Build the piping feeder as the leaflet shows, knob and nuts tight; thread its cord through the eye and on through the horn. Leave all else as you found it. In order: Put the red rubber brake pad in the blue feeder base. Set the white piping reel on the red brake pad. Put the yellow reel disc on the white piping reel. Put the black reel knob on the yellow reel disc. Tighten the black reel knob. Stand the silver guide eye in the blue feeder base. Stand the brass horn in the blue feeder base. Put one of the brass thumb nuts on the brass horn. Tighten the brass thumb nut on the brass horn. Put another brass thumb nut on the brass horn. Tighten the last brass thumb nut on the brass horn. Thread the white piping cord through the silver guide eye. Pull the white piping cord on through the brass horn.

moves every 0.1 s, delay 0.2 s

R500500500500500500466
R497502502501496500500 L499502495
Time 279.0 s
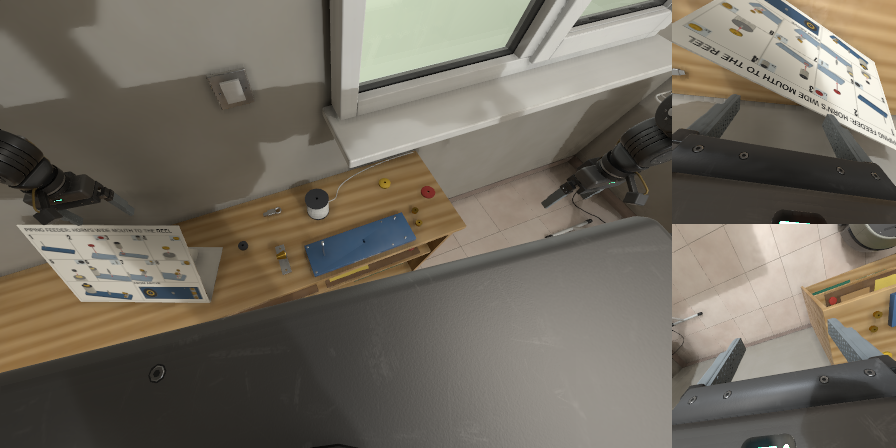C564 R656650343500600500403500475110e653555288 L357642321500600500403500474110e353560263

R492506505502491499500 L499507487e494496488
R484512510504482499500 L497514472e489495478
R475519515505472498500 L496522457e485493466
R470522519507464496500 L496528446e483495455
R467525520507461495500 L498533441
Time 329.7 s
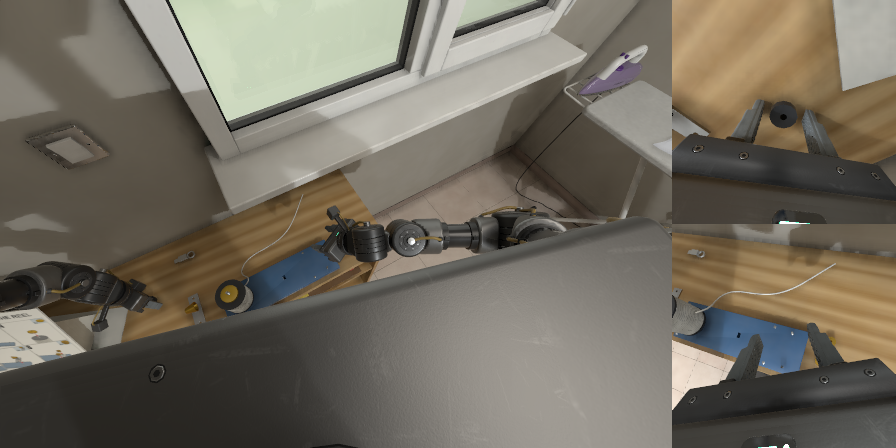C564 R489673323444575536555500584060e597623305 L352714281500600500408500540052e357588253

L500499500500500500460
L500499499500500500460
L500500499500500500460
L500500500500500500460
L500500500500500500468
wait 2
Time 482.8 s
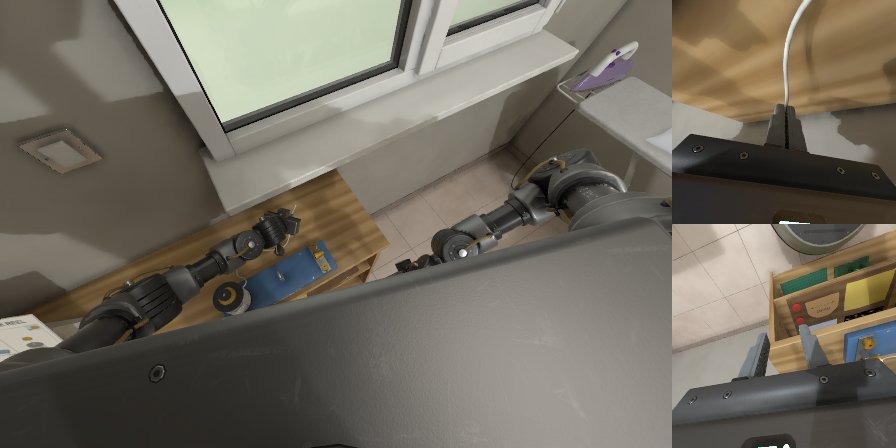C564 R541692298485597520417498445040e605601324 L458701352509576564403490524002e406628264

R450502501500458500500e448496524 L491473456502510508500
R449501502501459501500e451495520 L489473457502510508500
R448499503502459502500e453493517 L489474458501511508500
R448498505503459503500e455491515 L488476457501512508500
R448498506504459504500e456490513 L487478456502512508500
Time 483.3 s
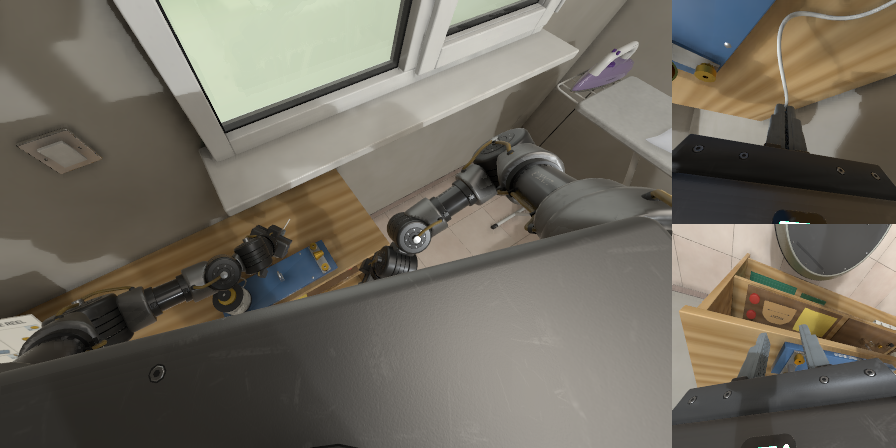C564 R518693299475597507469499405040e581599335 L455688332510576564411478539002e388624254

R446498508504460506500e457488511 L484483455503513509500
R444497509505460507500e456487510 L482490454503514510500
R441497511506460507500 L481502455503514511500
R439497514507461508500 L481513456502513510500
R439498517506466508500 L483523460502512509500
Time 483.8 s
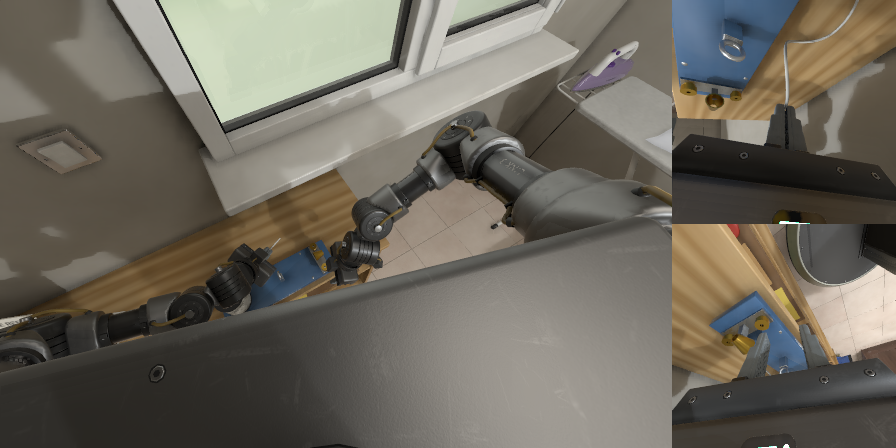C564 R492692302467594495534507406040e559594339 L448682311512576564425465556002e375617244

R443499518505471508500e456490498 L485528465502511508500
R457500516504480506500 L489525474502508507500
R472500511503488504500 L492518483502505504500
R487501506 L497510491501503502500
hold
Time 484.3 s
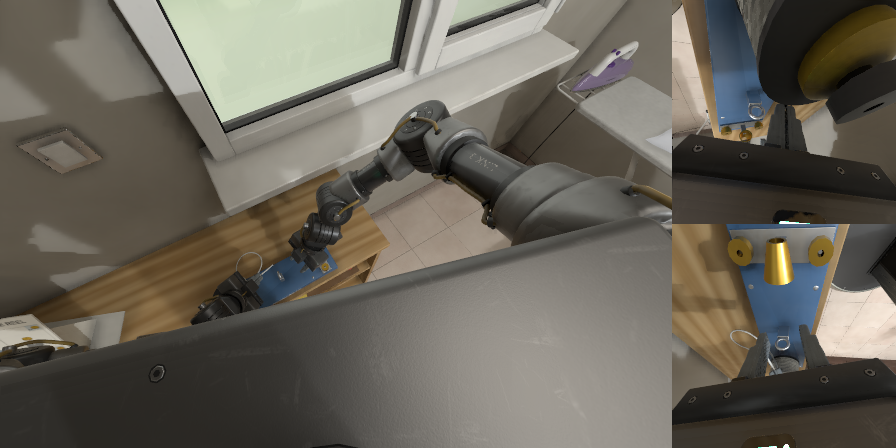C564 R469692309461591486568518429040e542590339 L442692296513575564439455565002e374618234

hold
hold
hold
L504501493
L508501487
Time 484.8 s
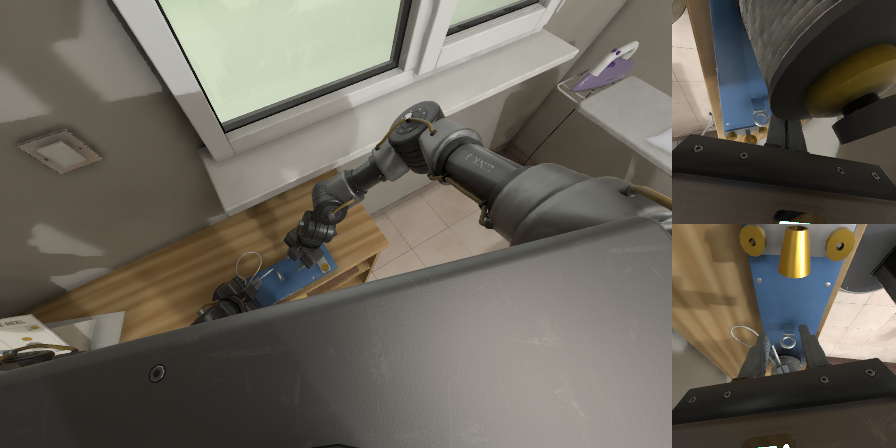C564 R468692309461591486568519429040e541590338 L442694295514575564440454566002e373618233

L513502484
L514502488
L515504497
L515505507e513509510
L515505514
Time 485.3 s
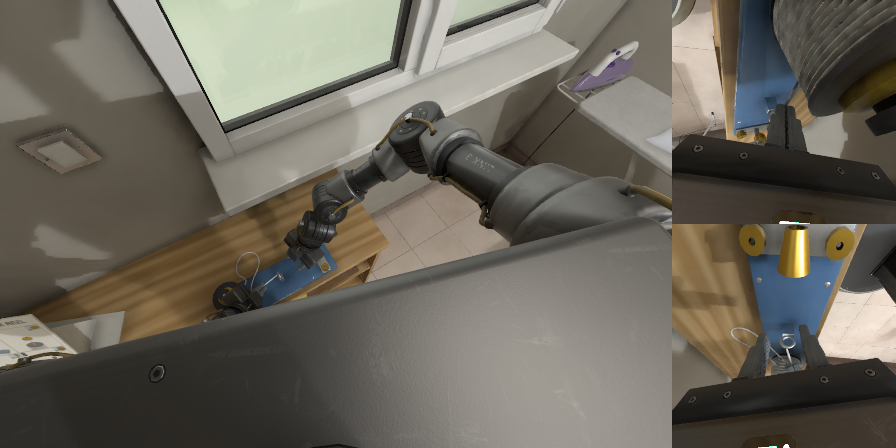C564 R468692309461591486568519429040e541590338 L446694291514575564440454566002e376621230

L514504515
L513503513
L511503510
L507502506
L503501503
